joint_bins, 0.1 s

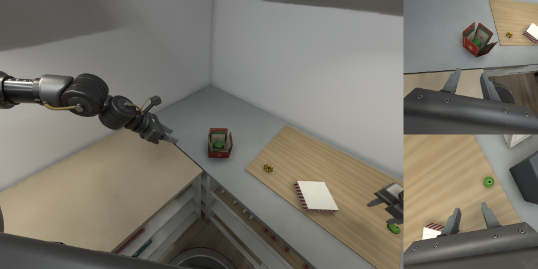R joints 106 82 -121 117 -75 -16 1, 375 -557 878, 12 -16 -98, -84 -54 -1, 47. L joints 107 52 -114 128 -38 -12 -72, 505 180 999, 38 -52 -77, -80 -60 0, 45. Torso joints 728. Base. Camera 129 11 1424, 68 10 -73, 14 -99 0

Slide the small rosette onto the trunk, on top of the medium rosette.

127 134 130 120 128 130 126 109 128 128 128 128 128 128 128 105 128 128 128 128
